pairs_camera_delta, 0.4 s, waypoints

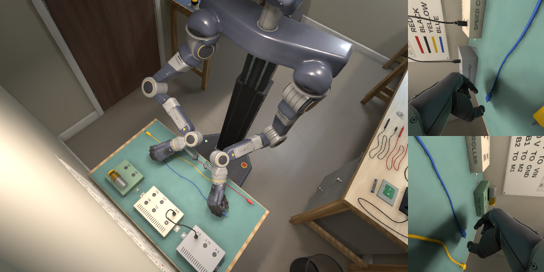R -240 74 1059, -62 -11 77, -64 64 -42, 19, tips 16 23 124, 15 71 126, 6 43 74, -10 40 66, -21 39 60. L 83 327 947, 50 78 38, 67 -62 41, 19, tips 15 -23 124, 15 -71 126, 6 -43 74, -10 -41 66, -21 -39 59. Base. Camera 1819, 8 -49 -87

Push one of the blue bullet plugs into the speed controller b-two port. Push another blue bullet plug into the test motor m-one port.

R: position x=-1 y=+14 z=+24 rotation rx=-0.1 ry=-0.1 rz=+0.6 grip=-12 thumb thumb_x=-1 thumb_y=+8 thumb_z=+0 index index_x=+0 index_y=-11 index_z=+0 middle middle_x=+0 middle_y=+0 middle_z=+0 ring ring_x=+0 ring_y=+0 ring_z=+0 little little_x=+0 little_y=+0 little_z=+0 | L: position x=-2 y=+15 z=+23 rotation rx=-0.6 ry=-0.3 rz=+0.1 grip=-13 thumb thumb_x=-1 thumb_y=-8 thumb_z=+0 index index_x=+0 index_y=+12 index_z=+0 middle middle_x=+0 middle_y=+0 middle_z=+0 ring ring_x=+0 ring_y=+0 ring_z=-1 little little_x=+0 little_y=+0 little_z=+0 | base forward=+0 left=+0 turn_left=+0.0
